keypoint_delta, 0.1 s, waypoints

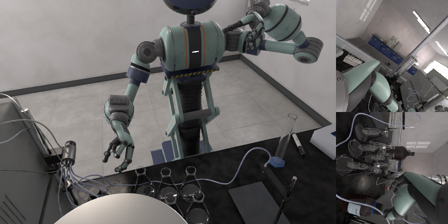R -216 573 495, -50 56 -65, 77 -4 -63, 54, tips 15 12 124, 24 81 125, 6 81 125, -10 40 66. L 216 267 766, -85 28 -44, -47 -4 88, 96, tips 15 12 123, 21 -106 124, 4 -106 125, -13 -107 122. Camera 1594, -4 60 80, 100 6 0

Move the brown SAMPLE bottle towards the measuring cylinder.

R519491467485511548468510519t500500500i499499500m500500500r500500500 L500501500499500500499499500
